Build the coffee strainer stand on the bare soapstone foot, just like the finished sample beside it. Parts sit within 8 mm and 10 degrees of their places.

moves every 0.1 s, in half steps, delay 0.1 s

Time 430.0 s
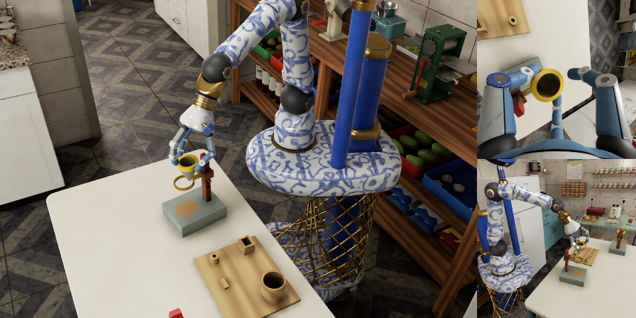C538 R463684490465585461408475529054t500461647i524514644m468520646e538612573

R488512512
R496506505500502500500
hold
hold
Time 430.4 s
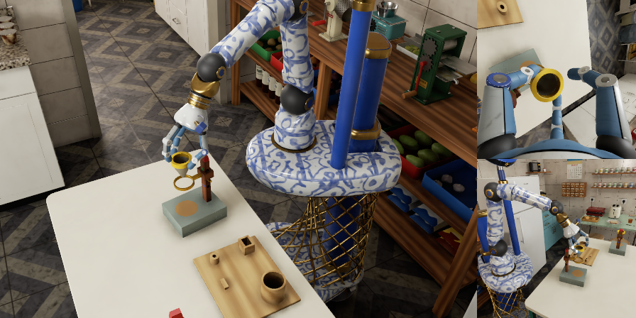C538 R460686494463585462409475533054t500461647i524514644m467520646e537612574

hold
R500518500
R500538500501500498500
R502550501
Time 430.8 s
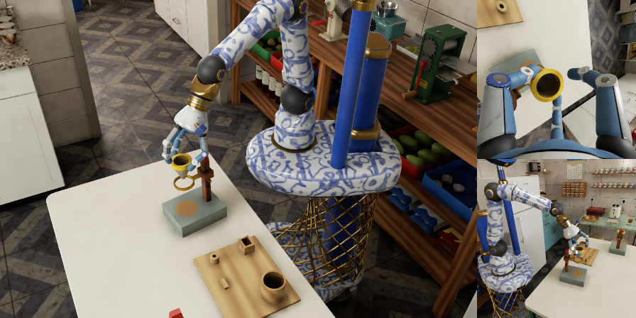C538 R460689494463585463409475533054t500461647i524514644m467520646e537612573

R502552501
R502548501498500499500
R502540501
R502526501
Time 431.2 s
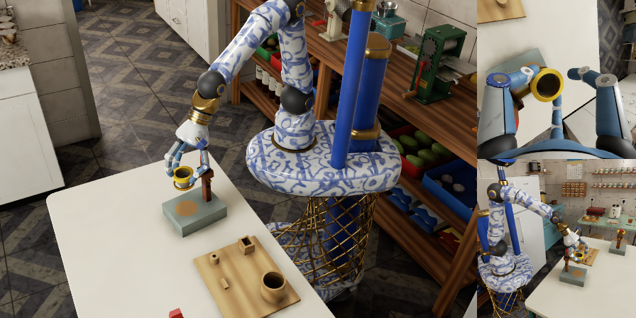C538 R460700494464585462409476533054t500461647i524514644m467520646e534613571

R502516501
R502508501
R501504503
hold
